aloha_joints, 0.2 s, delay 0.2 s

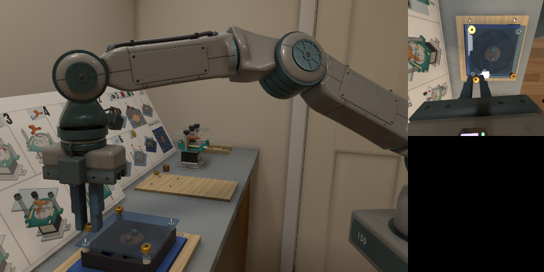R joints 3 57 29 46 -24 82 -56, 736 99 94, 0 0 -100, -96 27 0, 15. Torso joints 404. Base. Camera 609 585 341, -10 -97 -22, -100 10 2
[0.044, 0.995, 0.508, 0.798, -0.420, 1.426, -0.981, 0.13, 0.404, 0.000, 0.000, 0.000]

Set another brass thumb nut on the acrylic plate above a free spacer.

[0.078, 1.017, 0.619, 0.793, -0.519, 1.448, -1.711, 0.00, 0.404, 0.000, 0.000, 0.000]
